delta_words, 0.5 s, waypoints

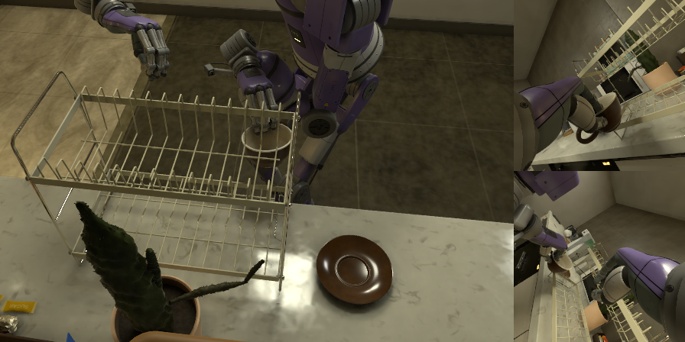R -202 544 712, 26 72 -64, 74 -57 -34, 13, tips 15 33 124, 21 61 125, 4 61 126, -12 61 122. L 4 663 673, 20 67 -71, -20 74 65, 1, tips 16 -35 124, 21 -51 125, 5 -52 124, -13 -60 121. Camera 799, 0 77 64, 100 0 0

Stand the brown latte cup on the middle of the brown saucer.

R right 0 open 1t500501499m500500500r500500500 L right 103 down 2 near 23 ccw 21 close 1t500481493i499513494m500501500r500502499
